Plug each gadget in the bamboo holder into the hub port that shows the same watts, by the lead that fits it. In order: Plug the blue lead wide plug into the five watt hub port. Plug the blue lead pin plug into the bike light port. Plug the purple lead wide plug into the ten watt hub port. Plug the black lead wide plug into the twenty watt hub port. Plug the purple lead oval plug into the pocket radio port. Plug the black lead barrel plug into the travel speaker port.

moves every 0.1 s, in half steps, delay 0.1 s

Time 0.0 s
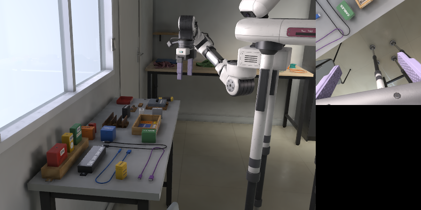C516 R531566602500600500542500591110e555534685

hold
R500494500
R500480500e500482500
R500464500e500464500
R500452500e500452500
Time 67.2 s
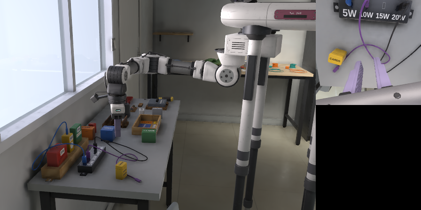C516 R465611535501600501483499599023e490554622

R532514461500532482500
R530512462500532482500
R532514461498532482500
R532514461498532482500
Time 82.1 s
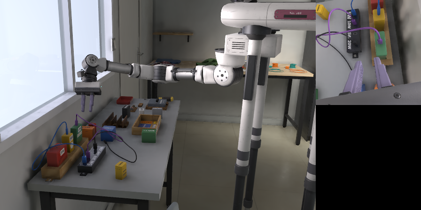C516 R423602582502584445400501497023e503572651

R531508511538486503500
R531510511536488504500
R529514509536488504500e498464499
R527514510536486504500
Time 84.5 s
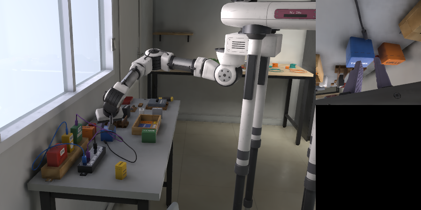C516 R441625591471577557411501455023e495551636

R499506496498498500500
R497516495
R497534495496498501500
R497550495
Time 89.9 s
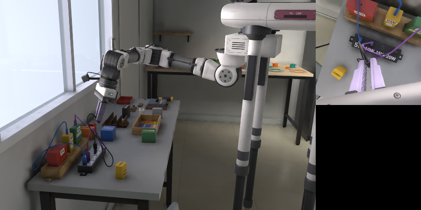C516 R444596536472595487457500590010e493545629

R452492471493532520500
R451492475495532520500
R449492477495532522500
R449492477497532523500
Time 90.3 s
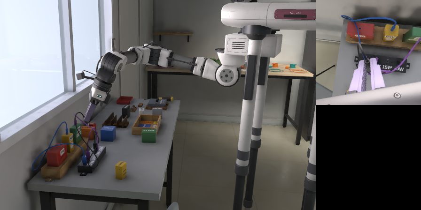C516 R434595530457590492480499598010e492543621

R450492479497532521500e493492446
R450492481499532521500e494492442
R448494482499532521500e495496439
R450496481501532520500
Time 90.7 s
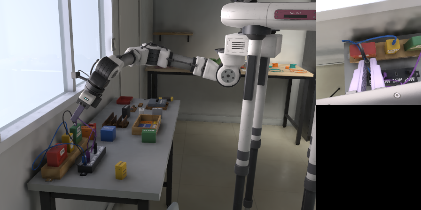C516 R423593526443582502503499600010e490542611

R453496483503532520500
R455500484503532522500
R460506487505532521500
R469516489505528519500
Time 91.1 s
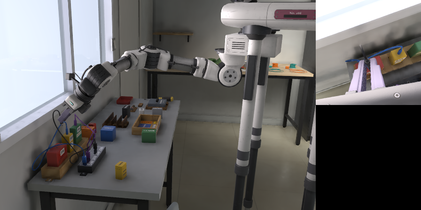C516 R413594522435573518527500596010e490544596

R478524493504526517500
R487530499505522513500
R496530501504516509500e506516466
R500524502503508505500
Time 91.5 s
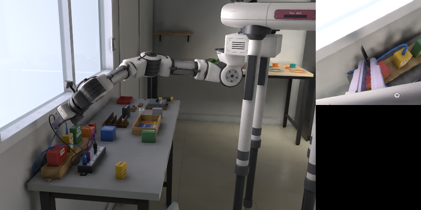C516 R409599521432565533544500590010e491549583

R500514502
R500508500
hold
hold
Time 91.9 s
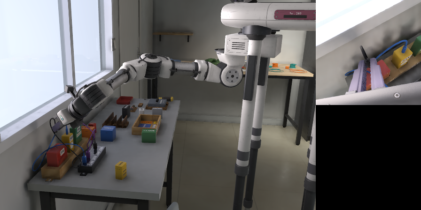C516 R409602522432564535546500589010e491551581

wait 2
R500504500
R500510498
R497518497498502500500
R497524497
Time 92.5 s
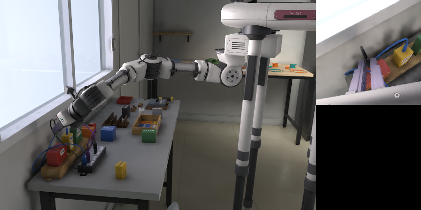C516 R409603521432564535546500589010e491551580

R497530497
R497530495500498502500
R497522497
R500514498
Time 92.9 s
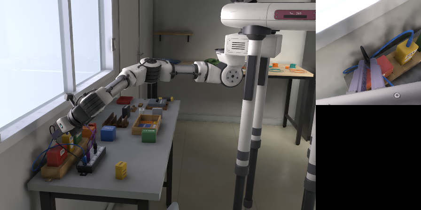C516 R408609520431564535546501589010e491555579

hold
hold
hold
R500504498
R501510496
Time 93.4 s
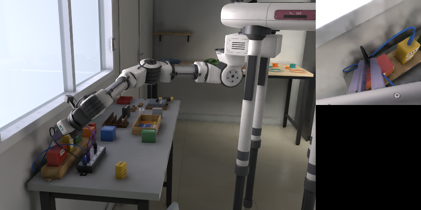C516 R408610520431564535546501589010e491556579

R501516496
R501518498
R501516504
R502512510
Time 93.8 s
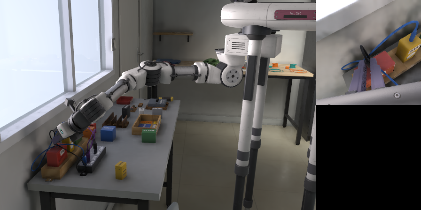C516 R409613520431564535546501589010e491558578

R502506516e496494517
R501502522e495488522
R502500524
R502502524
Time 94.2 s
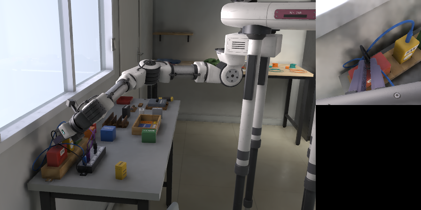C516 R409615523431564535546501589010e490557581

R500500516
hold
R498498492
R496498483
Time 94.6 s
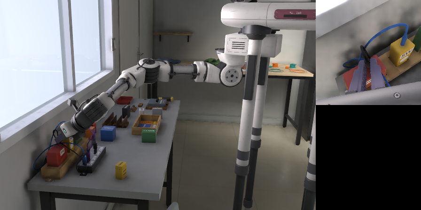C516 R409615526431564535546501589010e489556585

R495498479
R498498482
R498500490
R499500496
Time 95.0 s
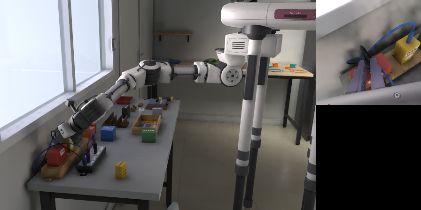C516 R408614522431564535546501589010e490557580

hold
hold
hold
R502500500
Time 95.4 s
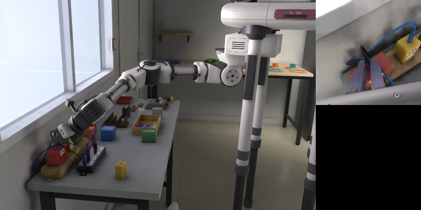C516 R408614522431564535546501589010e490558580

R503500497
R503500497
R502502500
R500506500
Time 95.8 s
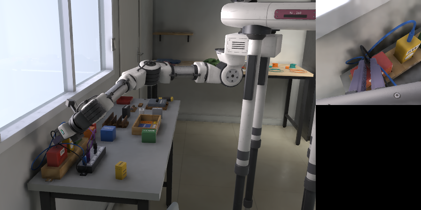C516 R409614522431564535546501589010e491558580

R500510500
R500510500
R500512500
R500514500
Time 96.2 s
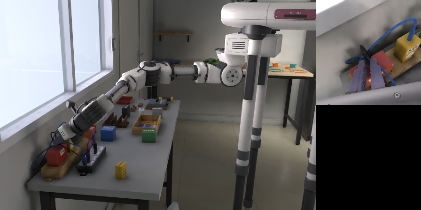C516 R409615522431563535546501589010e491558580

R500518500
R500520500
R500522500
R500522500
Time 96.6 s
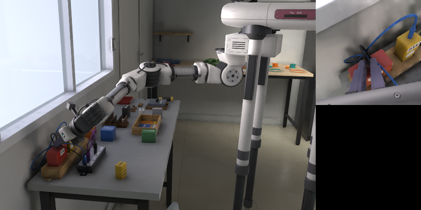C516 R409617522430563535546501589010e491559579

R500524500
R500526500
hold
hold
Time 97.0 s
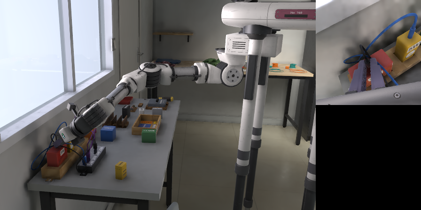C516 R409617522430562535546502589010e491560579

R500514500
R501504498499500494512
R501502498
Re500490500
hold
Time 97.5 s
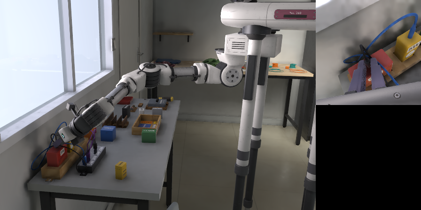C516 R409617521431563535546501589018e491560579

R500498502
hold
hold
hold
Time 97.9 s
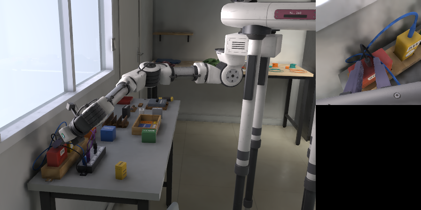C516 R409617522431563535546501589022e491559579

hold
R503496497
R509492494
R518482489
R528474487500500500522
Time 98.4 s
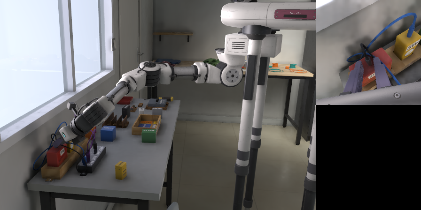C516 R410616521431563535546501589022e491559579

R537460483e502466501
R544448479
R548436476
R548434476
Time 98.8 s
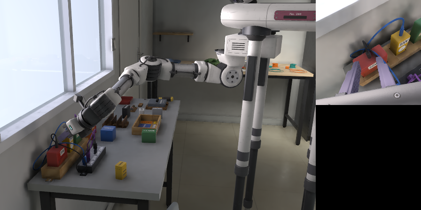C516 R418607517431563535546501589039e491553580

R542438479
R535448483e505470497
R524462488e505474497
R515476492e505480497
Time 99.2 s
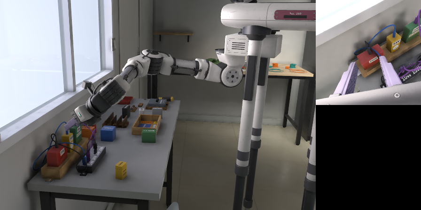C516 R427595513431563535546501589044e492546579

R507490496e502496500
hold
hold
hold
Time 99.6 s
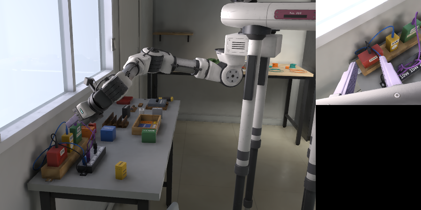C516 R428592512431564535546501589044e492544579

hold
hold
hold
hold
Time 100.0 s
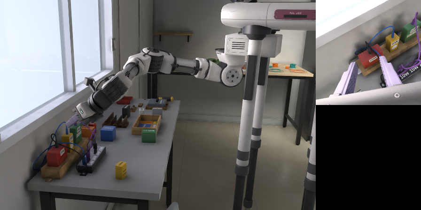C516 R428593512431563535546501589044e492544579

hold
hold
hold
hold
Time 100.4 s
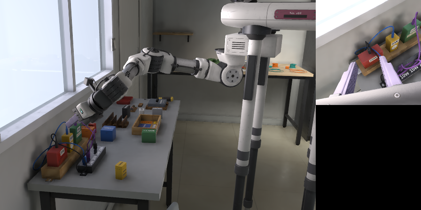C516 R428593512431563535546501589044e492544579

done
